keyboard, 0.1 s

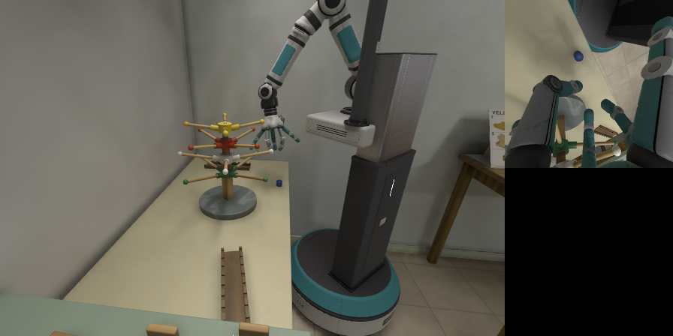R 109 373 1064, 16 96 -25, -1 -25 -97, 43, tips 0 -30 147, 112 -37 129, 17 24 147, -17 24 146, -113 -37 129. Base. Camera 576, 0 41 91, 100 0 0

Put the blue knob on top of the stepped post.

> d4 f26 w4
